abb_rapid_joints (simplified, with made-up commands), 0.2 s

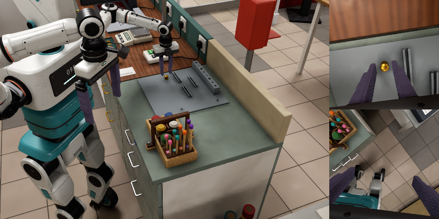R joints 152 25 -123 82 -37 100 -135, 410 -158 422, 0 0 -100, 0 -100 0, 128. L joints 96 113 -104 106 85 -83 -49, 243 586 50, 0 0 -100, 68 73 0, 35. Torso joints 399. Base. Camera 905 -733 1024, -35 68 -64, 89 45 -1
T_ROB_R: MoveAbsJ [152.2,24.9,-122.9,81.9,-37.1,99.8,-135.1], v10, fine, tool0;
T_ROB_R: g_MoveTo 128.0;
T_ROB_L: MoveAbsJ [95.8,112.9,-103.6,106.2,85.5,-82.5,-49.3], v10, fine, tool0;
T_ROB_L: g_MoveTo 34.7;
Set_torso [399.1];
Set_base [0.0,0.0,0.0];

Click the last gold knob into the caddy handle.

T_ROB_R: MoveAbsJ [152.2,25.0,-122.9,82.0,-37.1,99.8,-135.1], v10, fine, tool0;
T_ROB_L: MoveAbsJ [94.6,112.1,-106.7,105.5,84.9,-78.4,-49.0], v150, fine, tool0;
